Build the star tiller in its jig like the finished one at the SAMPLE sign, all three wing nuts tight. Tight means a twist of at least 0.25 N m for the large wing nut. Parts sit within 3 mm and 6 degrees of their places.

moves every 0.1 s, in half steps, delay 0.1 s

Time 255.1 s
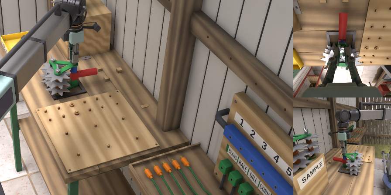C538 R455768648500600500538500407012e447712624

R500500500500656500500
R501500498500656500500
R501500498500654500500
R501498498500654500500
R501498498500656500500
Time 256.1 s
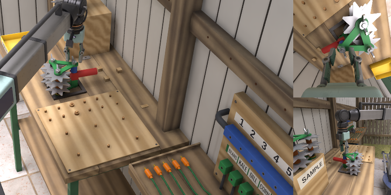C538 R455768648500600500400500506049e448712624

R500500500500500500500
R500500500500490500500
R500500500500450500500
R500500500500402500500
R500500500500366500500
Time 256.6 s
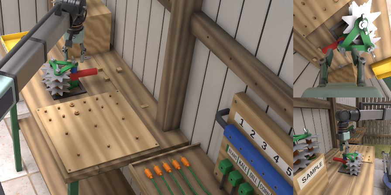C538 R455768648500600500400500501051e448712624

R500500500499350502500
R500500500500346500500
R500500500500344500500
R500502500500344500500
R500502500500344500500
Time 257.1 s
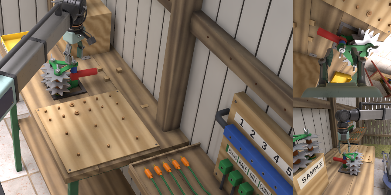C538 R455768648500600500448500415051e448712624

R500502500500346500500
R500500500500346500500
R500500500500346500500
R500500500500344500500
R500500500500344500500
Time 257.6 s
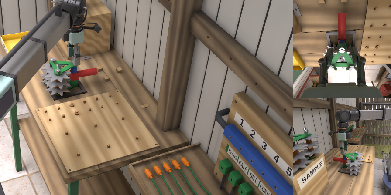C538 R455768648500600500554500416051e448712624

R500500500500344500500
R500500500498346499500
R500502500500346500500
R500502500500344500500
R500502500500344500500
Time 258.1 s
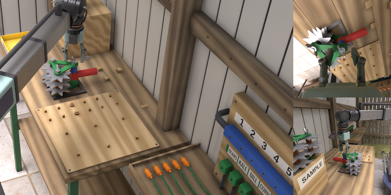C538 R455768648500600500599500512051e448712625

R500500500500344500500
R500500500500346500500
R500500500500344500500
R500500500500344500500
R500500500500344500500
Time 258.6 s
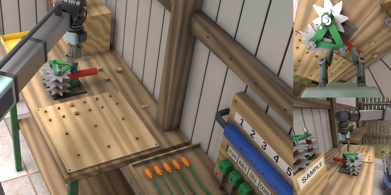C538 R455768648500600500532500595051e448712625

R500500500500346500500
R500500500500346500500
R500502500500354500472
R500502500500394500500
R500500500500442500500
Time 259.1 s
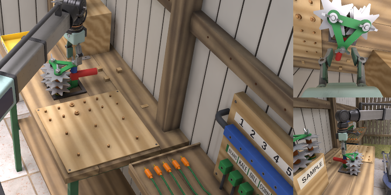C538 R455768648500600500429500570051e448712625

R500500500
hold
hold
hold
hold
R500500500500540500500
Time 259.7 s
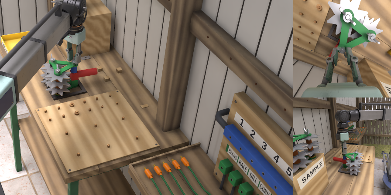C538 R455768648500600500413500550023e448712624

R500500500500580500500
R500500500500612500500
R500500500500622500500
R500500500500626500500
R502500501500626500500
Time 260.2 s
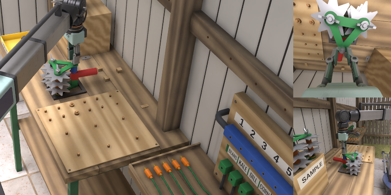C538 R455768648500600500450500587023e448712625

R502500501500626500500
R502500501500626500500
R500500500500626500500
R500500500500624500500
R500500500500614500500
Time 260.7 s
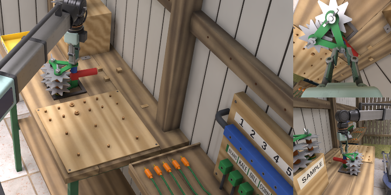C538 R455768648500600500538500592023e448712625

R500500500500602500500
R500500500498592499500
R500498500498584499500
R500498500500568500500
R501498498500552500500
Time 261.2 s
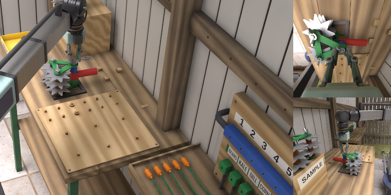C538 R455768648500600500591500542023e448712625

R500500500500540500500
R500500500500534500500
R500500500500532500500
R500500500500532500500
R500500500500532500500
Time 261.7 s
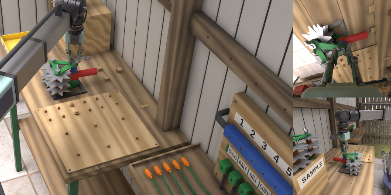C538 R455768648500600500599500511023e448712625

R500500500500532500500
R500500500500532500500
R500500500500532500500
R500500500500532500500
R500500500500532500500
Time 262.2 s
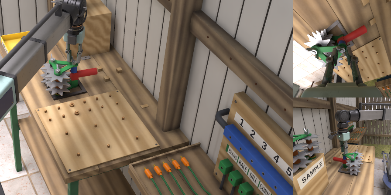C538 R455768648500600500599500488023e448712625

R500500500500532500500
R500500500500532500500
R500500500500532500500
R500500500500532500500
R500500500500532500500
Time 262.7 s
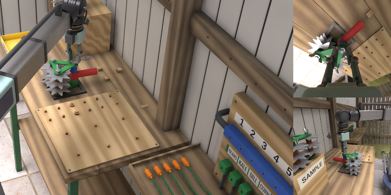C538 R455768648500600500594500465024e448712625

R500500500500532500500
R500500500500532500500
R500500500500532500500
R500500500500530500500
R500500500500530500500
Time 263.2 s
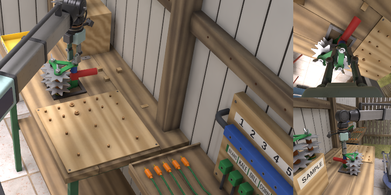C538 R455768648500600500584500445024e448712625

R500500500500530500500
R500500500500532500500
R500500500500532500500
R500500500500530500500
R500500500500524500500
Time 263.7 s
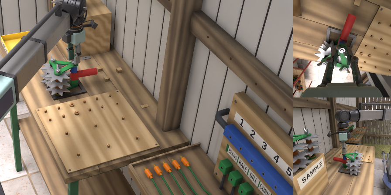C538 R455768648500600500570500429024e448712624

R500500500500518500500
R500500500500514500500
R500500500500514500500
R500500500500512500500
R500500500500512500500
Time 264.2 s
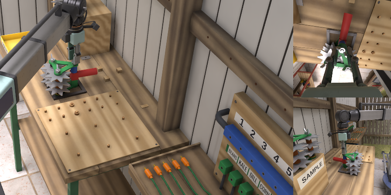C538 R455768648500600500560500420024e448712624

R500500500500512500500
R500500500500512500500
R500500500500512500500
R500500500500512500500
R500500500500514500500
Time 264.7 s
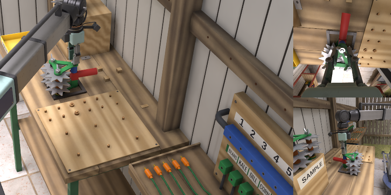C538 R455768648500600500555500416025e448712624

R500500500500514500500
R500500500500512500500
R500500500500512500500
R500500500500512500500
R500500500500512500500
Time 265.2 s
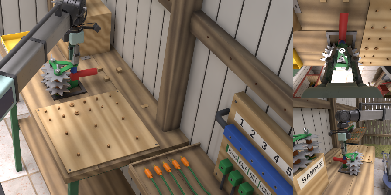C538 R455768648500600500548500412025e448712624

R500500500500514500500
R500500500500514500500
R500500500500514500500
R500500500500512500500
R500500500500512500500
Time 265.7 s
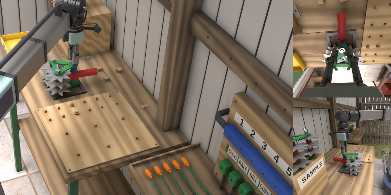C538 R455768648500600500542500409025e448712624

R500500500500512500500
R500500500500514500500
R500500500500514500500
R500500500500514500500
R500500500500512500500
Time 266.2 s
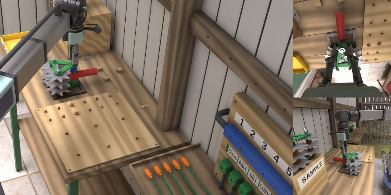C538 R455768648500600500535500406025e448712625

R500500500500512500500
R500500500500514500500
R500500500500514500500
R500500500500514500500
R500500500500514500500
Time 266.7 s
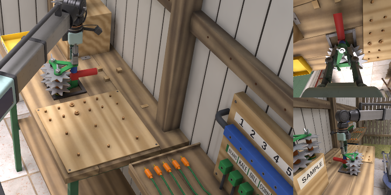C538 R455768648500600500528500404025e448712625

R500500500500514500500
R500500500500514500500
R500500500500514500500
R500500500500514500500
R500500500500514500500
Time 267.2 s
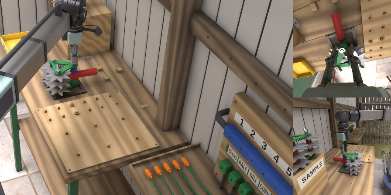C538 R455768648500600500521500402025e448712625

R500500500500514500500
R500500500500514500500
R500500500500514500500
R500500500500514500500
R500500500500514500500
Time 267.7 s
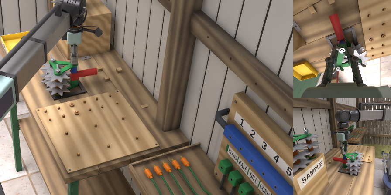C538 R455768648500600500514500401025e448712625

R500500500500514500500
R500500500500514500500
R500500500500498500500
hold
hold
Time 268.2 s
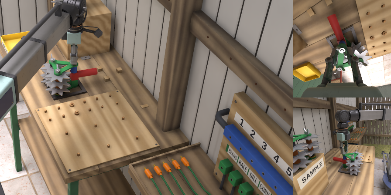C538 R455768648500600500509500400025e448712625

hold
hold
R500500500500504500500
R500500500500506500500
R500500500500506500500
R500500500500506500500
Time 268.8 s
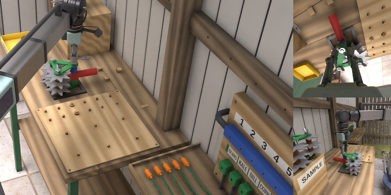C538 R455768648500600500511500401025e448712625

hold
hold
hold
R500500500500470500503
R500498500500442500500
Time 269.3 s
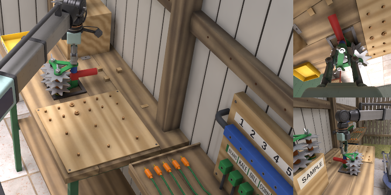C538 R455768648500600500510500400025e448712625

R500482500500442500500
R497468496500460500500
R489468487500462500500
R478478474500446500500
R464490457500416500500
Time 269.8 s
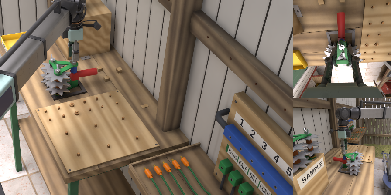C538 R454764647500600500545500410028e447709624

R455498445500394500495
R450500438500382500500
R449502440500382500500
R456500451500400500500
R467500464498424499500
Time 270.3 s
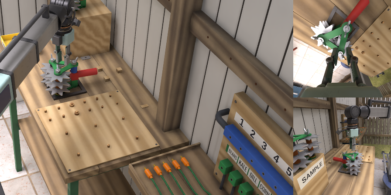C538 R445764636500600500594500466023e439708613

R484500480498456499500
hold
hold
hold
hold
R500510500
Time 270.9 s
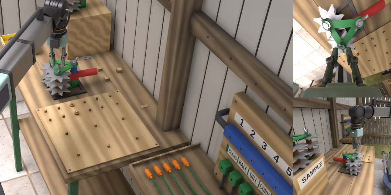C538 R442764632501600500600499492023e435708608

R498520499
R498528499499500502500
R498526499
R500518500
hold
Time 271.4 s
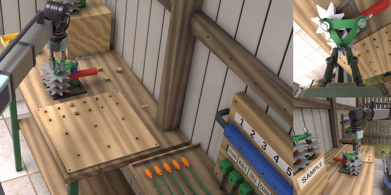C538 R442768632500600499600500491023e435711608

hold
hold
R500500500502510501500
R500500500502520501500
R500500500500528500500
R500500500500530500500
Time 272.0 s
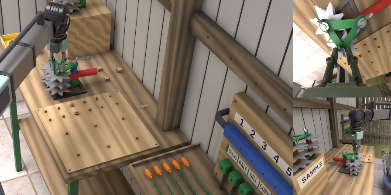C538 R442768632499600500599501487023e436712608

R500500500500532500500
R500500500500532500500
R500500500500532500500
R500500500500532500500
R500500500500532500500
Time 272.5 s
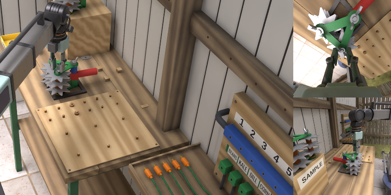C538 R442768632499600500594501465023e436712608

R500500500500536500500
R500500500500552500500
R500500500500494500500
hold
hold
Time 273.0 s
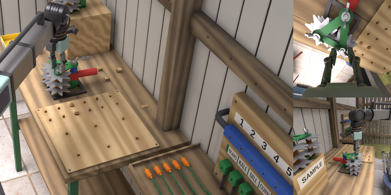C538 R442768632500600500585500447031e435712608

hold
hold
R500498500500506500500
R500498500500508500500
R500498500500508500500
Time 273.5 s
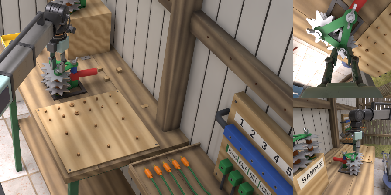C538 R442769632499600500590500457026e436712608

hold
hold
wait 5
R500498500500472500510
R500494500500444500500
R500480500500446500500
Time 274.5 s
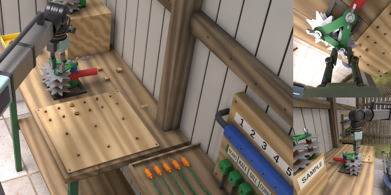C538 R442769632499600500591500459025e435712608

R498468504500466500500
R490470522500478500500
R482478545500478500487
R472490567500470500500
R467496580500466500500
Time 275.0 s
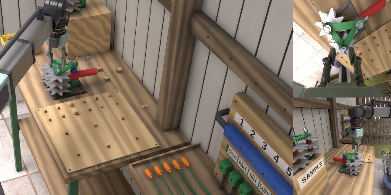C538 R441764635499600500599501487036e435708611

R468500574500468500500
R475500562500474500500
R483500539500482500500
hold
hold
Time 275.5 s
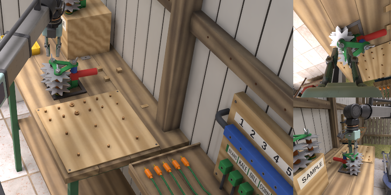C538 R435763649500600500600500507023e430708625

hold
hold
hold
R500502500
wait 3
R500510500
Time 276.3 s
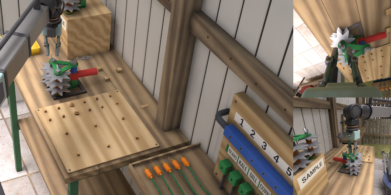C538 R434763650500600500600500509023e429708625

R500520500
R500528500
R500528500
R500520500
hold
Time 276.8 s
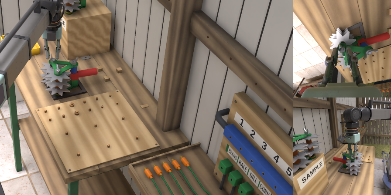C538 R434768650500600500600500509023e429711625

hold
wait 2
R500500500500510500500
R500500500500520500500
R500500500500528500500
R500500500500532500500
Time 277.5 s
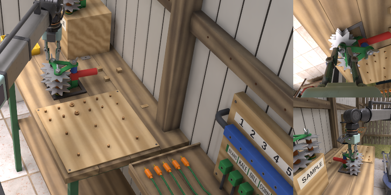C538 R434769650500600500600500504023e429712625

R500500500500532500500
R500500500500532500500
R500500500500530500500
R500500500500530500500
R500500500500530500500
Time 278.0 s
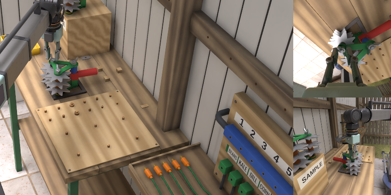C538 R434769650500600500598500482023e429712625

R500500500500532500500
R500500500500532500500
R500500500500536500500
R500500500500500500500
hold
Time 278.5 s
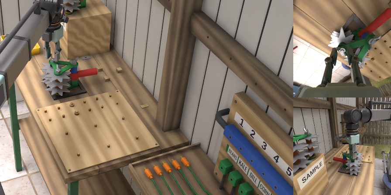C538 R434769650500600500592500462028e429712625

hold
hold
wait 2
R501500498500506500500
R501500498500508500500
hold
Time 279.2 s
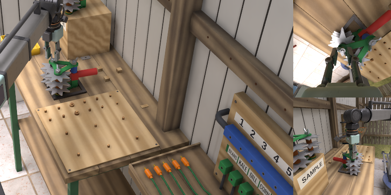C538 R434769650500600500594500466026e429712625

hold
hold
R501500498500472500510
R501498498500444500505
R501482498500444500500
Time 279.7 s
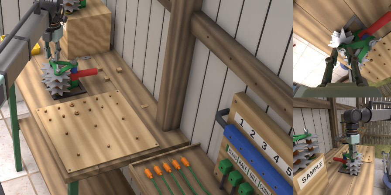C538 R434769650500600500596500472027e429712625

R500464496500466500540
R495440479500488500540
R492422457500498500540
R486412430500500500540
R482414417500500500527
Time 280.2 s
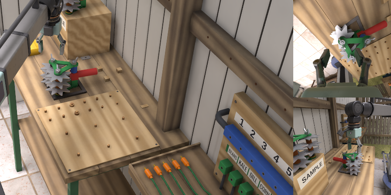C538 R433758646500600500600500492072e429705622

R483430424
R486450442
R492472468
R497488485
hold
